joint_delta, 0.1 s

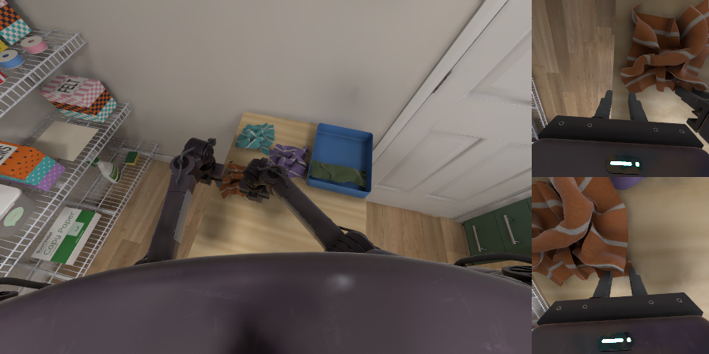R joints 17 -6 -32 60 -24 -75 71, 459 24 777, 1 5 -100, -28 -96 -5, 30. L joints 11 0 -3 78 -19 -89 6, 504 180 832, 0 0 -100, -28 -96 0, 29. Torso joints 860. Base. Camera 121 -2 1553, 49 -2 -87, -4 -100 0

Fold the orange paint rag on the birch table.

R503499497489504508499500 L500500500499500500500500
